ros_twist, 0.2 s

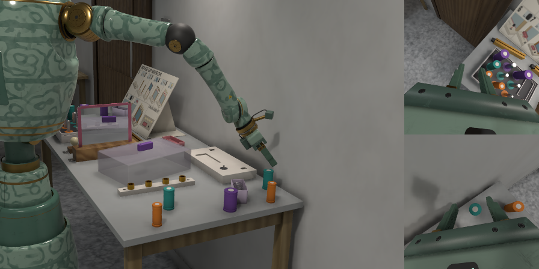R 210 -825 104, 23 -57 -79, -92 -40 2, 66. L 544 293 203, 60 -17 -78, -25 -97 1, 34. Base. Camera -1317 -1070 634, 91 29 -28, 31 -95 3

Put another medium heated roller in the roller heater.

right_twist: {linear: {x: -0.016, y: -0.002, z: -0.136}, angular: {x: 0.00, y: 0.00, z: 0.00}}
right_gripper: {position: 0.066}
left_twist: {linear: {x: 0.000, y: 0.000, z: 0.000}, angular: {x: 0.00, y: 0.00, z: 0.00}}
left_gripper: {position: 0.034}
cmd_vel: {linear: {x: 0.000, y: 0.000}, angular: {z: 0.00}}
